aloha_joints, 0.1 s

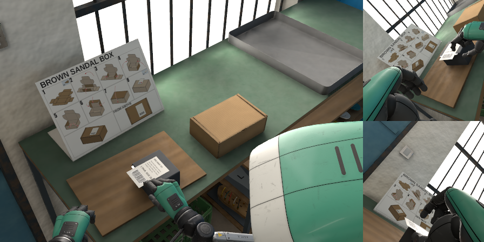R joints 8 12 -48 109 -75 -53 78, 504 -3 928, 84 -3 -54, 54 -2 84, 16, tips 16 25 124, 16 68 125, 6 44 74, -10 40 65, -21 39 59. L joints 89 88 -93 124 100 -27 -19, 461 222 998, 25 -23 -94, -67 66 -34, 50, tips 15 -14 124, 21 -79 126, 4 -80 125, -13 -80 121, -27 -82 109. Torso joints 276. Base. Camera -72 387 1867, 54 -48 -69, -66 -75 1
[1.559, 1.544, -1.626, 2.163, 1.751, -0.471, -0.334, 0.52, 0.015, -0.014, 0.124, 0.021, -0.079, 0.126, 0.004, -0.080, 0.125, -0.013, -0.080, 0.121, -0.027, -0.082, 0.109, 0.148, 0.208, -0.843, 1.898, -1.317, -0.923, 1.363, 0.17, 0.016, 0.025, 0.124, 0.016, 0.068, 0.125, 0.006, 0.044, 0.074, -0.010, 0.040, 0.065, -0.021, 0.039, 0.059, 0.276, 0.000, 0.000, 0.000]

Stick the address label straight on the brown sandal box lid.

[1.559, 1.546, -1.627, 2.164, 1.750, -0.470, -0.335, 0.53, 0.014, -0.014, 0.124, 0.021, -0.079, 0.126, 0.004, -0.079, 0.125, -0.013, -0.080, 0.121, -0.027, -0.081, 0.109, 0.170, 0.204, -0.857, 1.808, -1.380, -0.926, 1.464, 0.22, 0.015, 0.021, 0.124, 0.015, 0.072, 0.125, 0.006, 0.044, 0.075, -0.010, 0.041, 0.066, -0.021, 0.039, 0.060, 0.277, 0.000, 0.000, 0.000]
